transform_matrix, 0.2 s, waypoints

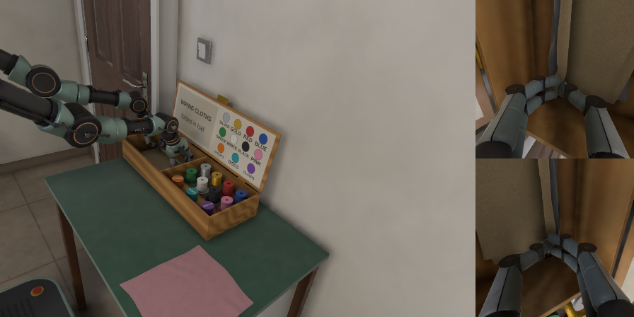R 717 -112 48, 43 3 -90, 90 -2 43, 0, tips 0 -13 144, 12 -3 144, -12 -1 145. L 720 91 48, 43 -4 -90, -90 2 -43, 0, tips 0 11 146, 12 -1 140, -12 -2 141. Base. Camera 81 -999 736, 63 60 -50, 73 -67 13
right matrix: -0.001 0.903 0.430 0.717 0.999 -0.015 0.033 -0.112 0.037 0.430 -0.902 0.048; gripper: 0.000; thumb: 0.000 -0.013 0.144; index: 0.012 -0.003 0.144; middle: -0.012 -0.001 0.145
left matrix: -0.032 -0.903 0.428 0.720 -0.999 0.016 -0.040 0.091 0.030 -0.428 -0.903 0.048; gripper: 0.000; thumb: 0.000 0.011 0.146; index: 0.012 -0.001 0.140; middle: -0.012 -0.002 0.141
base: 0.000 0.000 0.000

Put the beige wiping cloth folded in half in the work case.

right matrix: -0.003 0.899 0.439 0.718 1.000 -0.011 0.029 -0.111 0.031 0.439 -0.898 0.046; thumb: 0.000 -0.001 0.139; index: 0.012 -0.010 0.140; middle: -0.012 -0.010 0.140
left matrix: -0.033 -0.899 0.438 0.722 -0.999 0.016 -0.041 0.091 0.030 -0.439 -0.898 0.046; thumb: 0.000 0.005 0.144; index: 0.012 0.004 0.138; middle: -0.012 0.004 0.138
